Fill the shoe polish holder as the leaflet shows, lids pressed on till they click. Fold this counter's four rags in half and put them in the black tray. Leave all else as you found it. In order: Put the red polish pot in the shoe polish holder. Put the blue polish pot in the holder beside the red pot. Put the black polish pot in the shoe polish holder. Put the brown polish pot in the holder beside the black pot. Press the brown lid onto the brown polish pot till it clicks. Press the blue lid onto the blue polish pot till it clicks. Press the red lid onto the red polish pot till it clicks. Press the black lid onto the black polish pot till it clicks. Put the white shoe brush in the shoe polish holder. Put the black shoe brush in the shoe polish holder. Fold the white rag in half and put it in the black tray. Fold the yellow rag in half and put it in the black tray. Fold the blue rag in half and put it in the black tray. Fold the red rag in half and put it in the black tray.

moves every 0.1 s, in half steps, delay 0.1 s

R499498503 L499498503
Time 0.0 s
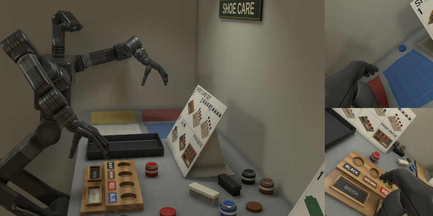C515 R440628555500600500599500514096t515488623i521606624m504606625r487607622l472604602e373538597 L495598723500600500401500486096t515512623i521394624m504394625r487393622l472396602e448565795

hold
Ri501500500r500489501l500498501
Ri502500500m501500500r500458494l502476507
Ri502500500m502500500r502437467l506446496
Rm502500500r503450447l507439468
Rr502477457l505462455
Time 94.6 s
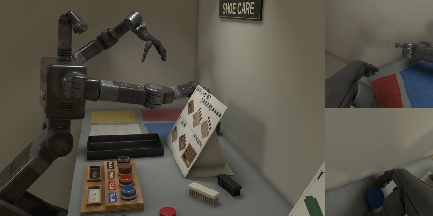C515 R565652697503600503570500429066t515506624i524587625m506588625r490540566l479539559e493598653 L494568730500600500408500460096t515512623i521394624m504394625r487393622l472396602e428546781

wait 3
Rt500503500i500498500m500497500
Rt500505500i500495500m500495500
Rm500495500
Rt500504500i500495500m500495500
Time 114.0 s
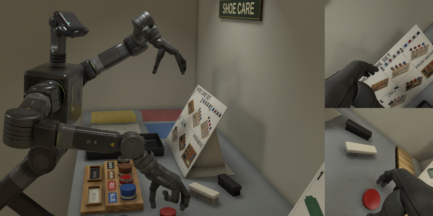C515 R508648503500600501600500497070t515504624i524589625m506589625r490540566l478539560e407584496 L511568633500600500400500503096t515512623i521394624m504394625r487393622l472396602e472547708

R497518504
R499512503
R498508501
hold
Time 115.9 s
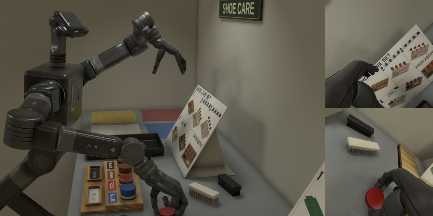C515 R508652503500600501600500497046t515514625i524575626m506575625r490540566l478539560e408585496 L511568633500600500400500503096t515512623i521394624m504394625r487393622l472396602e472547708

Rt501520496i499491498m500492497r500500498l501501498
Rt503534491i498485496m500486495r500500497
Rt503537490i498482496m499483495l501500497
Rt503537489i498480495m499481494r500500497l501500497
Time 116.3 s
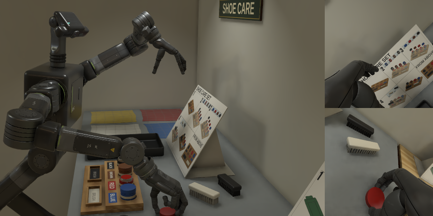C515 R508652503500600501600500497042t515517624i524575625m506574625r490540564l479540558e408585496 L511568633500600500400500503096t515512623i521394624m504394625r487393622l472396602e472547708

Rr500500497
Rr500500497l500500498
Rt504537488r500500497l500500498
hold
R499494503r500501497l500501498
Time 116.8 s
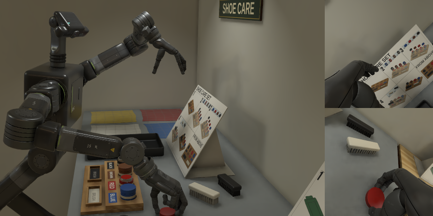C515 R508652503500600501600500497041t515517624i524574625m505574625r490540560l479539554e408585496 L511568633500600500400500503096t515512623i521394624m504394625r487393622l472396602e472547708

R497486504
R496474505
R494454505r500501498l500501498
R493436508
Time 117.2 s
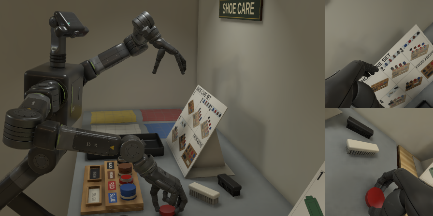C515 R507649503500600501600500497041t515517624i524574625m505574625r490541558l479540552e407585496 L511568633500600500400500503096t515512623i521394624m504394625r487393622l472396602e472547708

R489430517499498498500
R481438528500494500500r499502499l500501500
R467456542498488501500
R456472554500482500500
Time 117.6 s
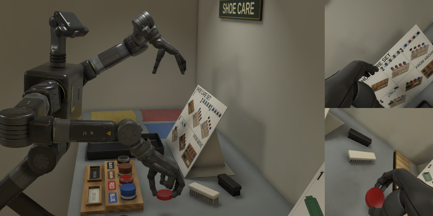C515 R505637507500600500600500499041t515517624i524574625m505574625r490542556l478542551e404584496 L511568633500600500400500503096t515512623i521394624m504394625r487393622l472396602e472547708

R450482564500480500500
R448484565500480500500
R449484567500480500500e466506500
R449486567500478500500e467510501
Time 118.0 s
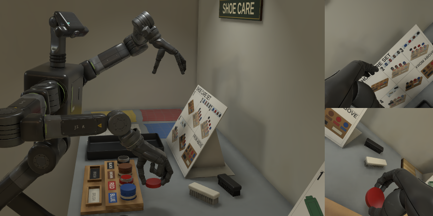C515 R496634518500600500599500512041t515517624i524574625m505574625r490543556l478542551e397584495 L511568633500600500400500503096t515512623i521394624m504394625r487393622l472396602e472547708

R451486566501478502500e471510501 Le502504499
R447486563501480502500e469506500
R443490559500480500500e465504502
R438502554500478500500e459508503
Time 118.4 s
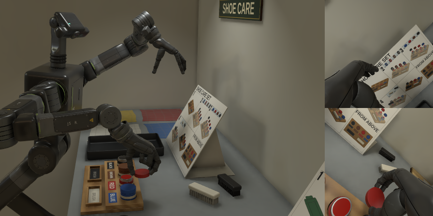C515 R486632531500600500597500526041t515517624i524574625m505574625r490543556l478542551e391585496 L511567633500600500400500503096t515512623i521394624m504394625r487393622l472396602e473547707

R441510546500478500500e457510504
R448518538501482502500e462510504
R464522526501490502500
R480522513
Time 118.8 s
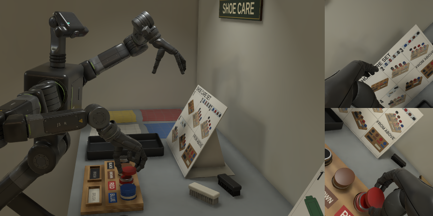C515 R475634539500600500592500538041t515517624i524574625m505574625r490543556l478542551e383587497 L510567633500600500400500503096t515512623i521394624m504394625r487393622l472396602e473547707

R493514504
hold
hold
hold
hold
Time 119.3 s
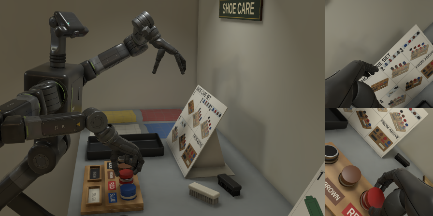C515 R474637540500600500592500539041t515517624i524574625m505574625r490543556l478542551e381587497 L511568633500600500400500503096t515512623i521394624m504394625r487393622l472396602e473547707

hold
R499498503
R499502503
R502506504
R501508502
R501508502
R499510503
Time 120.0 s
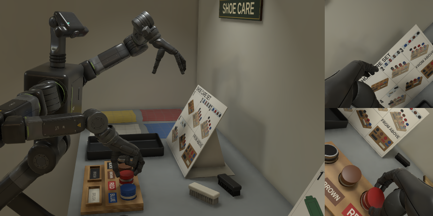C515 R474638540500600500592500539041t515517624i524574625m505574625r490543556l478542551e382587497 L511567633500600500400500503096t515512623i521394624m504394625r487393622l472396602e473547707

R499510503
R499512503
R498510501
R498512501
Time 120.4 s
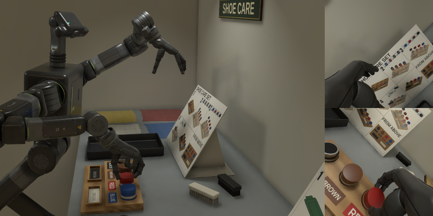C515 R474640540500600500592500539041t515517624i524574625m505574625r490543556l478542551e382587497 L510567633500600500400500503096t515512623i521394624m504394625r487393622l472396602e473547707

R498516501
R498520501
R498520501
Rm501483494
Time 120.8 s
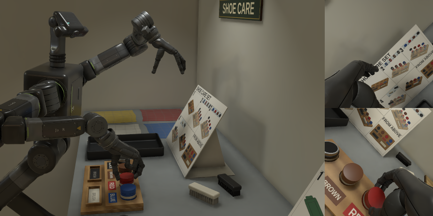C515 R474641540501600500592499539041t515517624i524574625m505573625r490543556l478542551e382587497 L510567633500600500400500503096t515512623i521394624m504394625r487393622l472396602e473547707

R498516501
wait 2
R496512502
R496510502
R496504502
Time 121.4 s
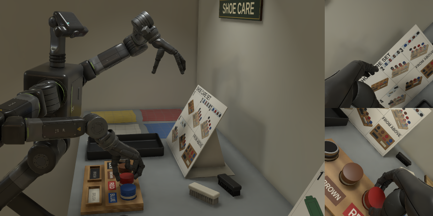C515 R474641540501600500592499538041t515517624i524573625m507573624r490543556l478542551e382587497 L510567633500600500400500503096t515512623i521394624m504394625r487393622l472396602e473547707

R496500502
R496494502
R498488501500498500500
R499486503
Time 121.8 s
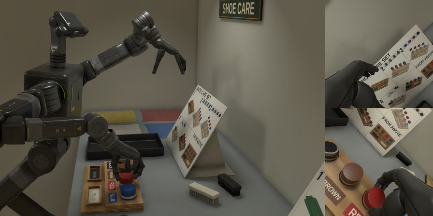C515 R474641540500600500592500539041t515517624i524573625m507573624r490543556l478542551e382587497 L511568633500600500400500503096t515512623i521394624m504394625r487393622l472396602e473547707

R499488503
hold
hold
hold
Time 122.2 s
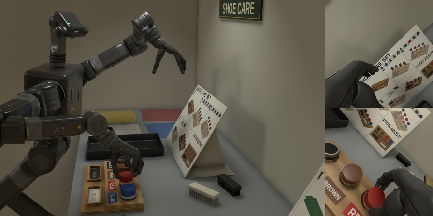C515 R474639540500600500592500539041t515517624i525573625m507573625r490543556l478542551e381587497 L511567633500600500400500503096t515512623i521394624m504394625r487393622l472396602e473547707

hold
R501500502
R501504502
R499506503
R498504501
R498502501
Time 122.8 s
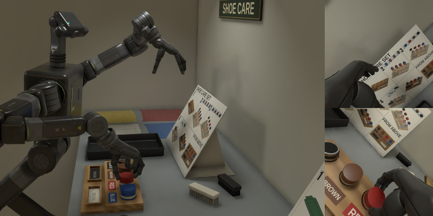C515 R474640540500600500592500539041t515517624i525573625m507573625r490543556l478542551e382587497 L511567633500600500400500503096t515512623i521394624m504394625r487393622l472396602e473547707

hold
hold
hold
Rt501519496i499491498m499491497
Rt499500500i500499500m500499500
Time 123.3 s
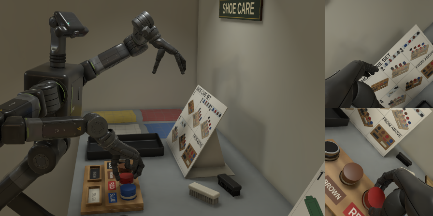C515 R474641540500600500592500539041t515517624i525573625m507573625r490543556l478542551e382587497 L511567633500600500400500503096t515512623i521394624m504394625r487393622l472396602e473547707

Rt500499500i500501500m500501500
Rt500499500i500502500m501501500
Rt501499500i500502500m500502500
Rt501499500i500503500m500502500
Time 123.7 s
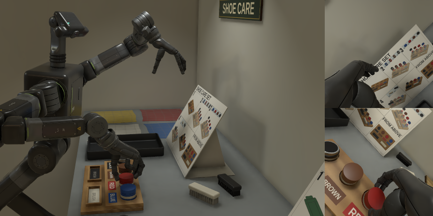C515 R474641540500600500592500539046t515514624i525575625m507575625r490543556l478542551e382587497 L511568633500600500400500503096t515512623i521394624m504394625r487393622l472396602e473547707

Rt500493500i499508500m500509500r500499504l501498502
Rt500490500i499513500m500513500l500499503
R499498503r500498507l501498505
Rt500496500l500499504
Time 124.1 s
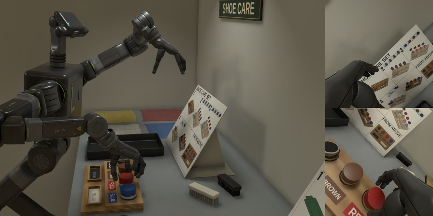C515 R474641540500600500592500539064t515506624i524586625m507586625r490542559l478541553e382587497 L511568633500600500400500503096t515512623i521394624m504394625r487393622l472396602e473547707

Rr500501503
Rr500500502l500500502
Rr500500502
Rr500499503l501500502
Rr500499501
Rr500499501
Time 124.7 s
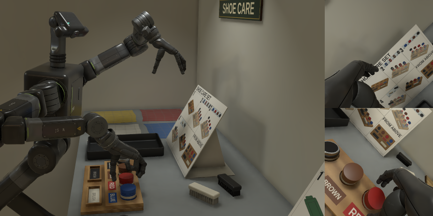C515 R474641540500600500592500539070t515504624i524589625m507589625r490541566l478540559e382587497 L511568633500600500400500503096t515512623i521394624m504394625r487393622l472396602e473547707

Rl500499501
R499496503
R499486503
R498474501
R499456494
R501446484500502500500
